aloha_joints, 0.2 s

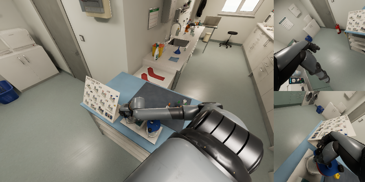R joints 2 58 -41 116 23 -43 34, 481 -227 165, 0 -1 -100, 93 37 -1, 33, tips 17 22 123, 26 72 125, 6 71 125, -13 41 62. L joints -24 71 65 127 90 -97 16, 370 481 601, 0 0 -100, -100 0 0, 96, tips 17 13 122, 29 -106 123, 6 -107 125, -18 -107 121. Torso joints 928. Base. Head -38 45. Camera 113 -50 825, 56 -44 -71, -62 -79 0
[-0.422, 1.237, 1.140, 2.220, 1.569, -1.694, 0.275, 1.00, 0.017, 0.013, 0.122, 0.029, -0.106, 0.123, 0.006, -0.107, 0.125, -0.018, -0.107, 0.121, 0.040, 1.018, -0.713, 2.020, 0.399, -0.758, 0.593, 0.34, 0.017, 0.022, 0.123, 0.026, 0.072, 0.125, 0.006, 0.071, 0.125, -0.013, 0.041, 0.062, 0.928, 0.000, 0.000, 0.000, -0.665, 0.785]

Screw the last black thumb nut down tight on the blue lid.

[-0.422, 1.237, 1.139, 2.217, 1.568, -1.693, 0.273, 1.00, 0.017, 0.013, 0.122, 0.029, -0.106, 0.123, 0.006, -0.107, 0.125, -0.018, -0.107, 0.121, 0.255, 1.210, -0.892, 1.995, 0.879, -0.547, 0.108, 0.33, 0.017, 0.023, 0.123, 0.026, 0.071, 0.125, 0.006, 0.071, 0.125, -0.013, 0.041, 0.066, 0.928, 0.000, 0.000, 0.000, -0.663, 0.785]
